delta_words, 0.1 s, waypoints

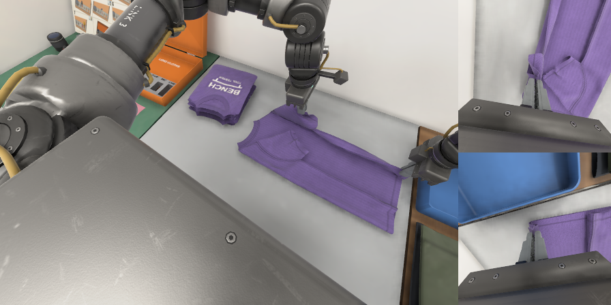R 511 526 254, 9 98 16, -54 18 -82, 4. L 224 460 435, 29 96 8, -51 22 -83, 4. Base. Camera 576, 0 86 52, 100 0 0

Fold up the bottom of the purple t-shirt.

R left 4 up 1 near 6 tipaway 1 tipright 1 close 3 L left 13 near 20 cw 1 open 2 B500500500
